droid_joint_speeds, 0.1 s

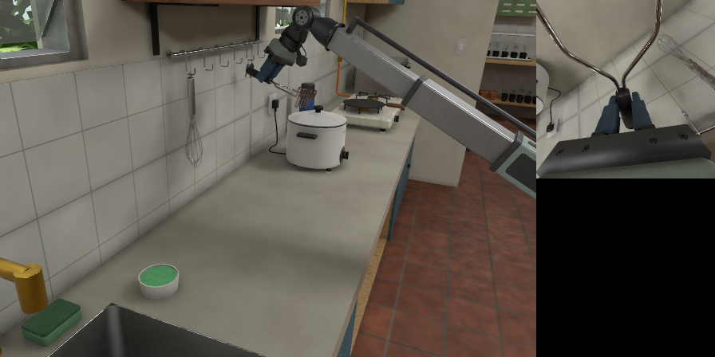R joints 53 116 249 240 5 -82 16, 667 -800 413, 41 -41 -82, 88 41 23, 24. Camera 1168 438 627, -36 -85 -38, -93 38 3

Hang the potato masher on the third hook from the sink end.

[0.02, 0.02, 0.033, 0.033, 0.02, 0.19, -0.66, 1.00]
